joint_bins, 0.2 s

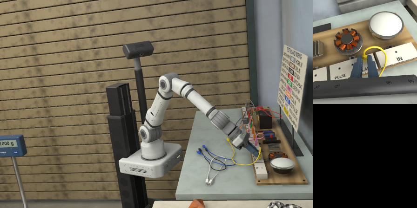R joints 20 31 91 50 26 -67, 754 -171 886, 70 10 -71, 14 -99 0, 11. Torso joints 307. Base. Camera 1146 -1566 1534, -53 81 -25, 85 51 -12

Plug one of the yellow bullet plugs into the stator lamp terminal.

128 130 128 131 127 125 0 128 128 128 128
